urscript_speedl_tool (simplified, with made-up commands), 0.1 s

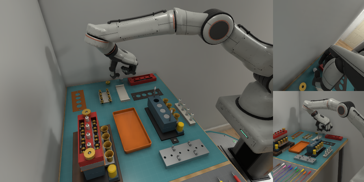R -73 423 713, -10 99 14, 79 -1 61, 15, tips 25 41 155, 24 93 156, 9 62 105, -14 58 94, -30 55 85. Base. Camera 462, 1 59 81, 100 -1 0

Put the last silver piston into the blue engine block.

speedl(in_tool([0.006, 0.002, 0.009, 0.00, 0.00, 0.00]), a=5)
rq_move(226)
set_thumb([0.000, 0.000, 0.000])
set_index([0.000, 0.000, 0.000])
set_middle([0.000, 0.000, 0.000])
set_ring([0.000, 0.000, 0.000])
set_little([0.000, 0.000, 0.000])
set_base([0.000, 0.000, 0.00])
